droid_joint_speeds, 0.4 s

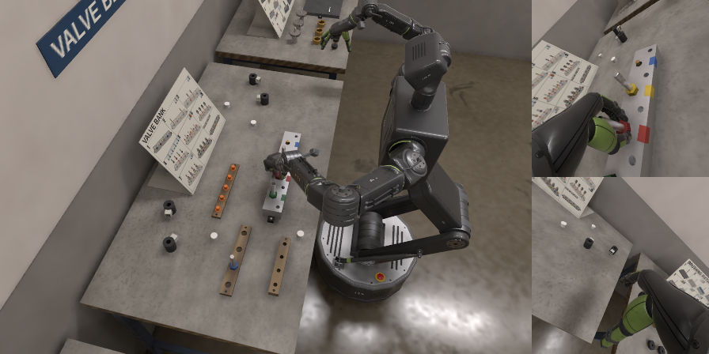R joints 107 105 -77 118 -88 83 -167, 333 -473 218, -1 0 -100, 100 0 -1, 96, tips 15 -12 123, 23 106 124, 6 106 125, -10 40 66, -21 39 60. L joints 118 53 -131 117 89 -31 11, 449 161 65, 1 2 -100, -64 77 1, 18, tips 18 -30 124, 25 -61 125, 5 -64 125, -10 -43 56, -22 -42 51. Torso joints 350. Base. Camera 282 1034 1212, 15 -59 -80, -97 -24 -1

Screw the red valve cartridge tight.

[0.00, 0.00, 0.01, -0.01, 0.00, 0.01, 0.00, 0.00, 0.000, 0.000, 0.000, 0.000, 0.000, 0.000, 0.000, 0.000, 0.000, 0.000, 0.000, 0.000, 0.000, 0.000, 0.000, -0.79, 0.05, 1.00, -0.55, 1.09, -0.84, -2.19, 0.97, -0.004, 0.001, 0.000, 0.000, 0.000, 0.000, 0.000, 0.000, 0.000, 0.000, 0.000, 0.000, 0.000, 0.000, 0.000, -0.003, 0.000, 0.000, 0.000]
